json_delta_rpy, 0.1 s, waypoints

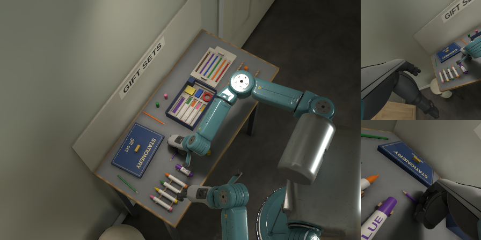R 632 -77 -4, 0 0 -100, 91 -41 0, 0, tips 18 36 106, 19 53 108, 6 44 73. L 471 188 325, 0 0 -100, -100 0 0, 96, tips 15 12 123, 21 -106 124, 4 -106 125. Base. Camera 350 541 1799, 15 -38 -91, -97 -23 -7

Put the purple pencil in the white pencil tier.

{"right": {"position": {"x": 0.0, "y": -0.1, "z": 2.3}, "rotation": {"roll": 0.0, "pitch": -0.5, "yaw": 0.1}, "thumb": {"thumb_x": 0.1, "thumb_y": 2.2, "thumb_z": -1.2}, "index": {"index_x": 0.2, "index_y": -2.8, "index_z": -1.7}, "middle": {"middle_x": 0.0, "middle_y": -0.1, "middle_z": -1.6}}, "left": {"position": {"x": 0.0, "y": 0.0, "z": 0.1}}, "base": {"forward": 0.2, "left": -0.3, "turn_left": 0.0}}
